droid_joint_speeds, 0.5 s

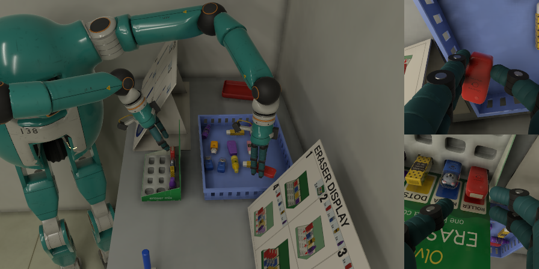R joints 111 -2 -82 83 80 -59 -60, 289 307 106, 16 40 -90, -98 14 -11, 37, tips 0 -28 146, 12 26 147, -12 26 147. L joints 89 89 -97 78 -68 64 134, 490 519 94, 16 -7 -98, -66 73 -16, 22, tips 0 28 144, 12 -9 156, -12 -14 157. Torso joints 485. Base. Camera 1104 35 862, -68 34 -65, 43 90 2

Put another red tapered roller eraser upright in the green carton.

[-0.09, 0.33, 0.22, -0.02, 0.14, -0.04, 0.85, 0.71, 0.000, 0.000, 0.000, 0.000, 0.000, 0.000, 0.000, 0.000, 0.000, 0.00, 0.17, 0.18, 0.52, -0.05, -0.27, -0.80, 0.94, 0.000, 0.000, 0.000, 0.000, 0.000, 0.000, 0.000, 0.000, 0.000, 0.000, 0.000, 0.000, 0.000]
